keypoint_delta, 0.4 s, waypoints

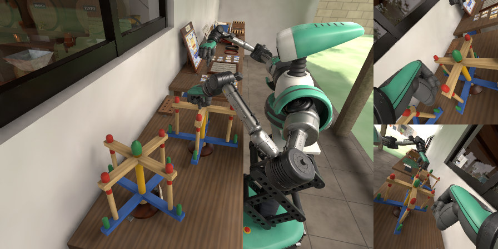R 122 386 1164, -10 91 -40, -48 -40 -78, 0, tips 21 44 80, 17 47 124, 6 43 74, -10 40 66, -22 38 60. L 65 441 786, -4 98 19, 56 18 -81, 0, tips 21 -44 80, 17 -48 125, 6 -44 74, -10 -40 66, -22 -39 60. Base. Camera 774, 1 56 83, 100 -2 0

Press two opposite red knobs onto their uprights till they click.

R503540411503504513503506512t500500501i500500500m500500500r500500500l499500501 L498505481498494533508488536t500499500i500500500m500500500r500500501l500500500
